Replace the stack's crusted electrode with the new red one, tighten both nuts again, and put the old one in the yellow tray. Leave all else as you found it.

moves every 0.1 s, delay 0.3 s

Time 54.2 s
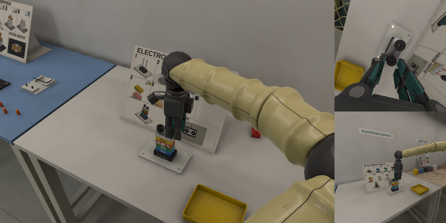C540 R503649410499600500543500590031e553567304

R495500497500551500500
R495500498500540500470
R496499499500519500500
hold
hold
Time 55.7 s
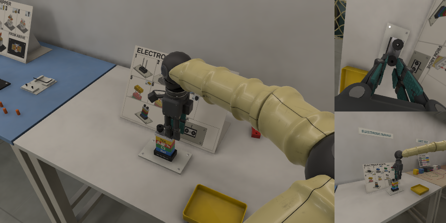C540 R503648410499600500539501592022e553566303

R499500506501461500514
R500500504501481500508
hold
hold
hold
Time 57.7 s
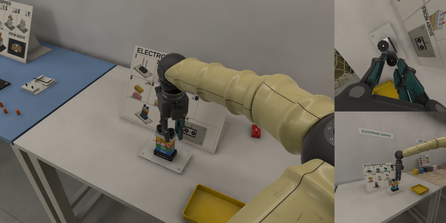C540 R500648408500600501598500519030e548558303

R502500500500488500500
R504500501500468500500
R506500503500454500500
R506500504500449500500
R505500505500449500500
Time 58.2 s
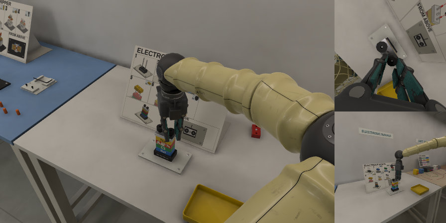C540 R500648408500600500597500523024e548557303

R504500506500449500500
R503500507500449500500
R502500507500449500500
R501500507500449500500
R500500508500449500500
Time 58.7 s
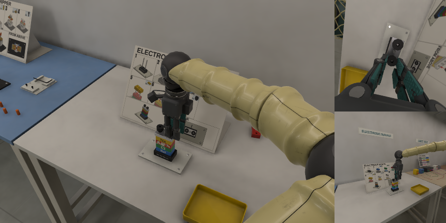C540 R503648410500600500539500592024e553566303

R499500506500460500500
R500500504500481500500
hold
hold
R501500501500500499514
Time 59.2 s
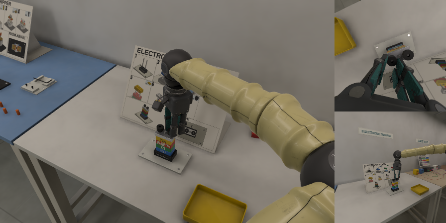C540 R503648413499600500458500591024e555574306

R501500501500500499507
hold
hold
R499499500501504500500
R500500497501521500500
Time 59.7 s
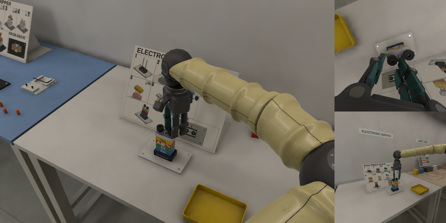C540 R503648413500600499457501590031e554574306

R501500494500540500500
R500499493500549500500
R499499494500551500500
R498499494500551500500
R497500494500551500500
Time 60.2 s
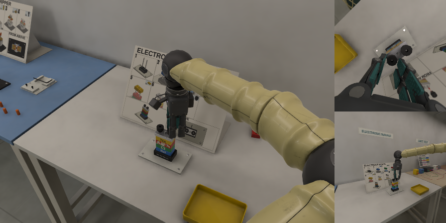C540 R503649412500600500496500600031e554571305

R496500494500551500500
R495499495500551500500e493486498
R494499497500551500500e492485499
R494500498500548500469
R495500499500530500500
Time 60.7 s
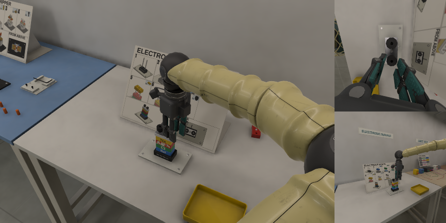C540 R502648409500600500580500561031e551562303

R498499500
hold
R501499500500496500500
R503499501500479500500
R505499502500459500500
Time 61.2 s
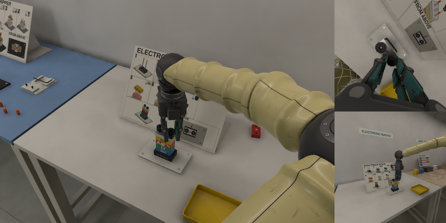C540 R500649408500600500600500509024e547556303

R506499503500450500500
R506499505500449500500
R505499506500449501500
R504499506500449501500
R503499507500449500500
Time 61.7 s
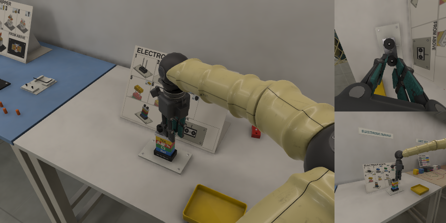C540 R502648409500600500577500564023e551562303

R501499507500449500500
R500499508500449500500
R499499507500453500514
R500499505500471500507
R499500502500489500500
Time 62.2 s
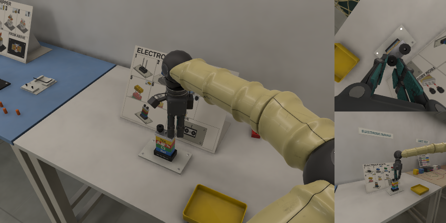C540 R503648412499600500492500600023e554571305

hold
R499500499500504500500
R501500497500522500500
R501500495500541500500
R500499493500549500500
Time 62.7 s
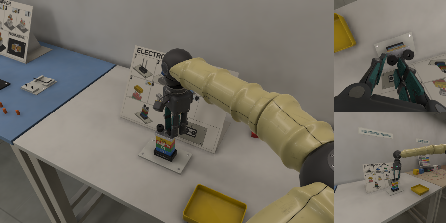C540 R503648413500600499457500590031e555574306

R499499493500550499500
R498499494500551499500
R496500494500551500500
R496500494500551500500e495486496
R495499495500551500500
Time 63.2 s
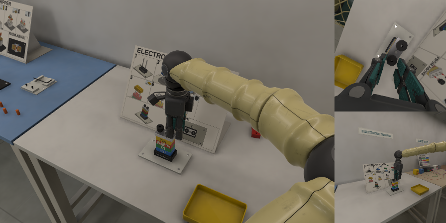C540 R503648410500600500534500594031e553568304

R494499497500551500500
R494499498501547500469
R496500499500529500500
R499499499500511500500
hold
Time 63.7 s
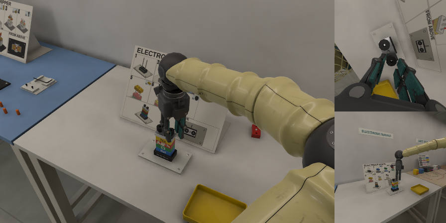C540 R501648408500600500596500527031e549559303

R501499500500496500500
R503499501500478500500
R505499502500459500500
R506499504500450500500
R506499505500449500500
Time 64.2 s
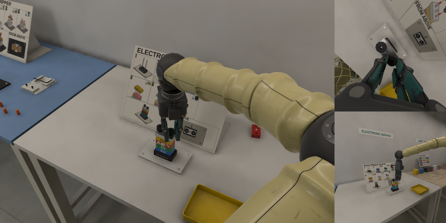C540 R500648408500600500599500511022e548557303

R505499506500449500500
R504499507500449500500
R502499507500449500500
R501499508500448500500
R500499508500448500500
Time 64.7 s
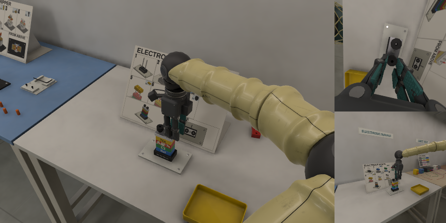C540 R503648410500600500548500588022e552566303

R499499507500453500500
R499499505500471500500
R500499502500489500500
hold
hold
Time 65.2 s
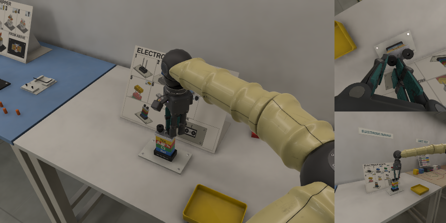C540 R503648413500600499466500594022e554573306

R501499501501500500515
R501500501501500500508
hold
hold
hold
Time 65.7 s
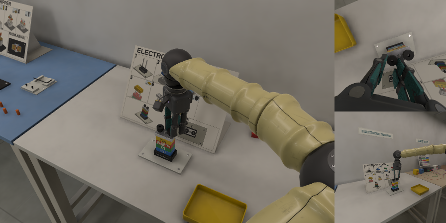C540 R503648413500600500457500590034e555574306

hold
hold
hold
R500499500500504500500
R500499497500521500500
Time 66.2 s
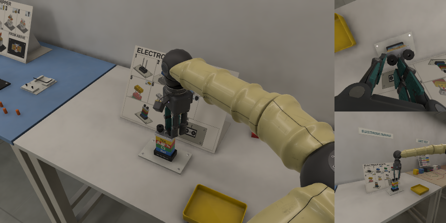C540 R503648413500600500457500590031e555574306

R500500494500540500500
R500499493500549500500
R499500493500551500500
R498499494500551500500
R496499494500551500500e496487496
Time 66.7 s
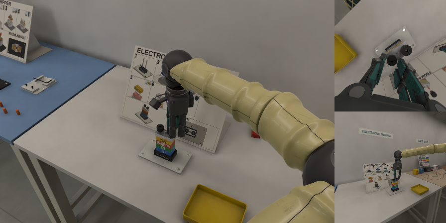C540 R503648412500600500496500600031e554572305

R496499495500551500500
R495500496500551500500
R494499496500551500500
R494499497500547500470
R496499498500530500500
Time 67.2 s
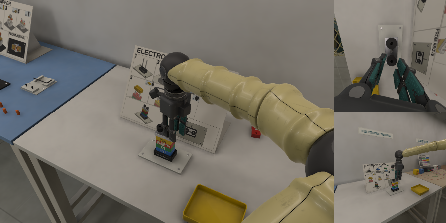C540 R502648409500600500573500568031e552564303

hold
hold
R501500501500496500500
R503500502500478500500
R505500503500459500500
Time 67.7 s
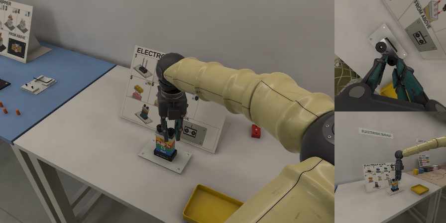C540 R500648408500600500600500509024e548557303

R506500504500450500500
R506500505500449500500
R505500506500448500500
R504500507500448501500
R502500508500448501500
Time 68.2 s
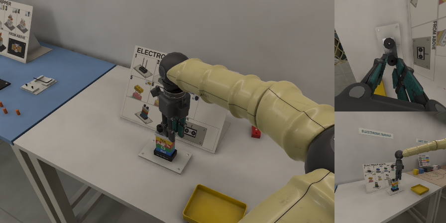C540 R502648408500600500577500564024e551562303

R501500508500448500500
R500500508500448500500
R499500507500452500515
R499500505500470500507
R499501502500489500500
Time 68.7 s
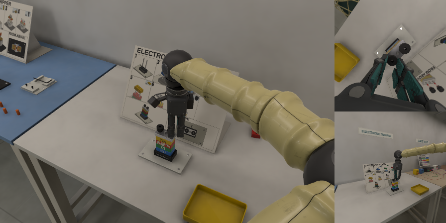C540 R503648412500600500492500600024e554571305

hold
R500499499500503500500
R501499497500521500500
R501500495500540500500
R500499493500549500500
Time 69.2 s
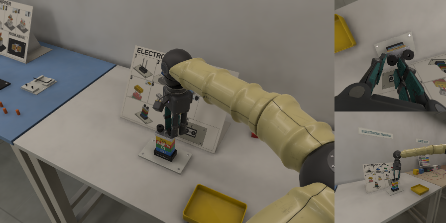C540 R503648413500600500458500591031e555575306

R499499493500551500500
R498499494500551500500
R496500494500551500500e496487496
R495499495500551500500
R495499495500551500500
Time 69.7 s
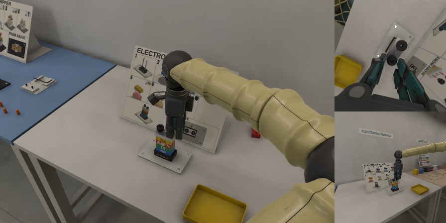C540 R503648411500600500525500597031e554569304

R494499496500551500500
R494500498500547500469
R496499499500529500500
R499500500500511500500
R500499500
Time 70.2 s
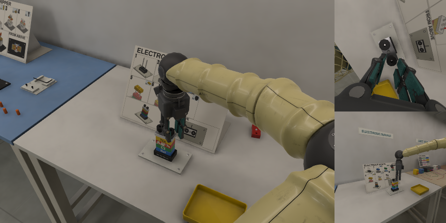C540 R501648408500600500596500527031e550560303

R501499500500496499500
R503499501500478500500
R506499502500459500500
R506499503500450500500
R506499504500449500500
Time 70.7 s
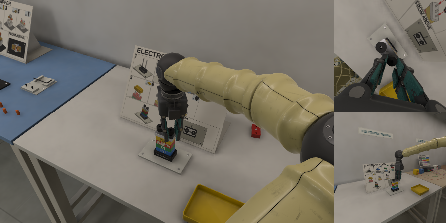C540 R500648408500600500599500516024e548557303

R505499506500449500500
R504499506500449500500
R503500507500449500500
R502500507500449500500
R500500508500449500500
